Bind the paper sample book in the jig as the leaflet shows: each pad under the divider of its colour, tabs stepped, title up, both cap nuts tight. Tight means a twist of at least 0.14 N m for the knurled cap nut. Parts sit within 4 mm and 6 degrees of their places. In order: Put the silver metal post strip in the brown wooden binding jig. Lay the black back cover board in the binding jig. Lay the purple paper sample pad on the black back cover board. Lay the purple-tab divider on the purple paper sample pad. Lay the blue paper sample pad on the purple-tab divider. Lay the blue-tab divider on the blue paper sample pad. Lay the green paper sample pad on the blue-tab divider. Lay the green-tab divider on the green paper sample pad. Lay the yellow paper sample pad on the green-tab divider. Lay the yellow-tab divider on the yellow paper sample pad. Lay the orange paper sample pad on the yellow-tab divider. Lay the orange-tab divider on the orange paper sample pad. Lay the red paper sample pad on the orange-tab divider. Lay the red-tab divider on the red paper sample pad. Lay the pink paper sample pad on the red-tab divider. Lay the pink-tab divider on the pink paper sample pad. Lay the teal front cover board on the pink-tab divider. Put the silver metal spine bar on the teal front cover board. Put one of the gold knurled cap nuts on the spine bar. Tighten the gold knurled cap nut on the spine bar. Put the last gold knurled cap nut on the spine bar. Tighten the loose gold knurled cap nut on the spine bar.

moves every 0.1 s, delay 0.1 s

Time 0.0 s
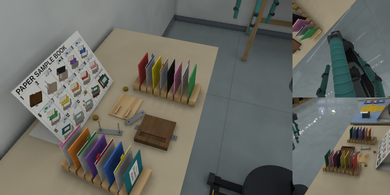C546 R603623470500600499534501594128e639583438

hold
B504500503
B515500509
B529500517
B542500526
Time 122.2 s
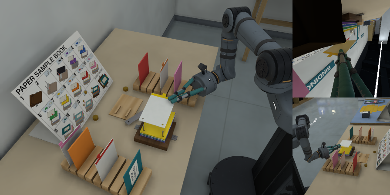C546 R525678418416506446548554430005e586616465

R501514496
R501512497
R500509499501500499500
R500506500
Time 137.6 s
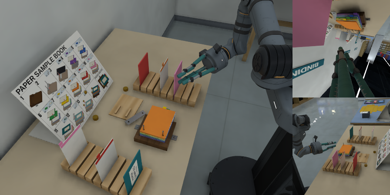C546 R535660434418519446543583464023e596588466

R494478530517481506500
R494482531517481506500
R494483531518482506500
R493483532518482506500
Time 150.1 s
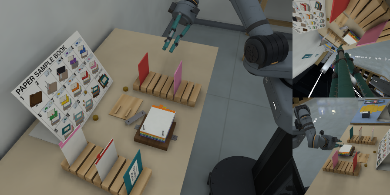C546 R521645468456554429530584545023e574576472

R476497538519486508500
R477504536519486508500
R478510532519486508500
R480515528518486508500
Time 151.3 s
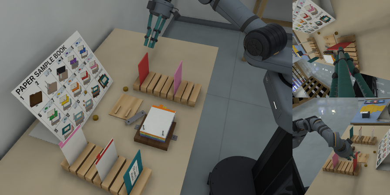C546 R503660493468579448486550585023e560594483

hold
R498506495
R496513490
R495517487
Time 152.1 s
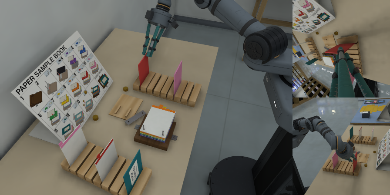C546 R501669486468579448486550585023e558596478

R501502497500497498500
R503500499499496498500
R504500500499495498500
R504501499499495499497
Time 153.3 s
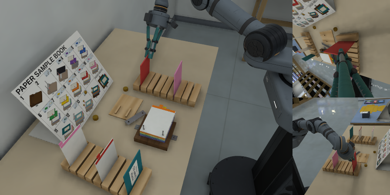C546 R502671484476580445480551583010e556598480

hold
hold
hold
hold
R500492500
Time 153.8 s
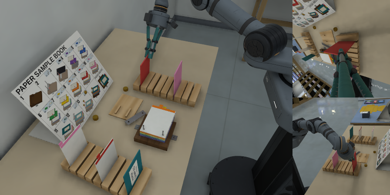C546 R502671484476580445480552583010e556598480

R500481500
R501468499
R502460498498501499500
R504460492492506497500
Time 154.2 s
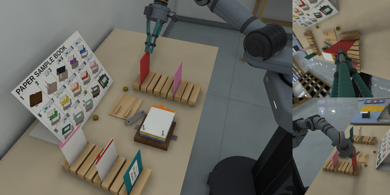C546 R503661484476580445480551583010e557593480

R508468486485511494500
R511483476481514493500
R514496469480515492500e509494491
R515503463479515491500
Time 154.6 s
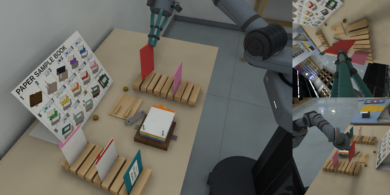C546 R506650477471569434499569572010e560587480

R516505462480515491500
R516506464480515491500
R516505465480515491500
R516505464480515491500
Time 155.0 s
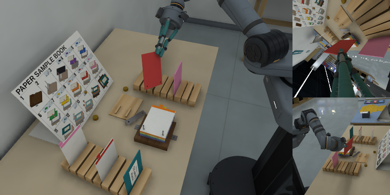C546 R513652461462552423523586546010e565584474

R515506464480514491500
R515506465480514491500
R516506466480515491500
R516505465480515491500
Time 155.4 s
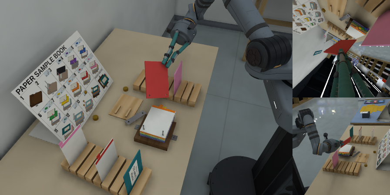C546 R519654446449534421541590512010e571584470

R515505465480514491500
R514506466481514492500
R513508468481514492500
R509513471480514491500
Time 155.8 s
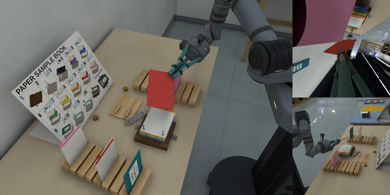C546 R525657431434518427550583475010e578586469

R504519474480514491500
R498526479481514491500
R494529484483513492500
R494528489487510494500
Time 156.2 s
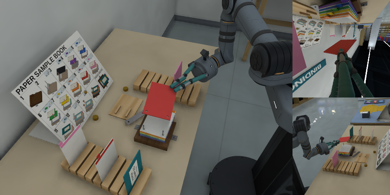C546 R526666421420507440550564441010e584600472

R496525493492507495500
R498521497496504497500
R499516499
R499509500500500499500e501506495
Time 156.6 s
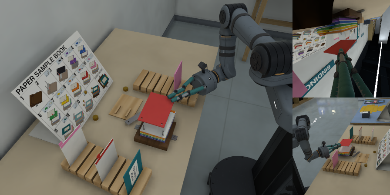C546 R525676418415504447547554430010e585615473

hold
hold
hold
hold
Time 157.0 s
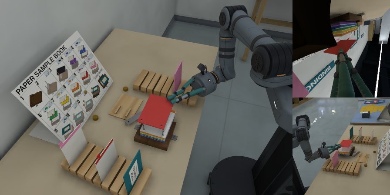C546 R525678418415506447547553430010e585616471

R500500500
hold
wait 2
R502505500
R504509499
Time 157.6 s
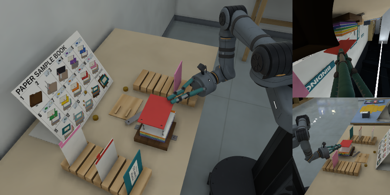C546 R524678418416505447548553430010e585616472

R505512499501500500500
R504512499
R502509500501500499500
R500507500
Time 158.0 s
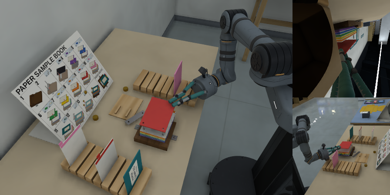C546 R526682418416506447547554431010e587621472

R500505501
R500503501
R499501500501500499500
hold
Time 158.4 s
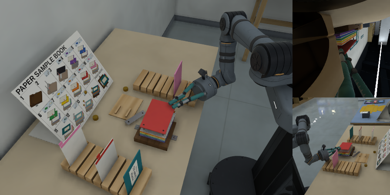C546 R526684418416507446548554431010e587623472

R501500499
R502501499
hold
R501501501501500500500
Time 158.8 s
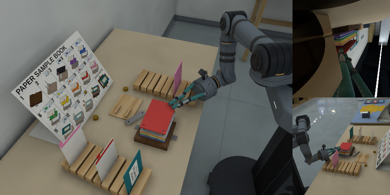C546 R527685418416507447548554431010e587622472

R500501501
R499502501
R499504500503500498500
R500505500506500498500
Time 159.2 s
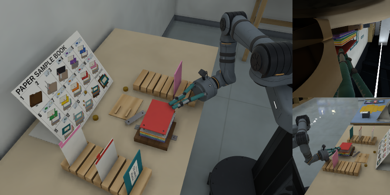C546 R527685418416507447548554431010e587623472

R500505500506500498500
R499500500499500500500
hold
hold
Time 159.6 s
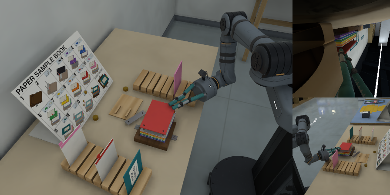C546 R526685418416507447548554431010e587624472

hold
hold
R500498501
R500496501
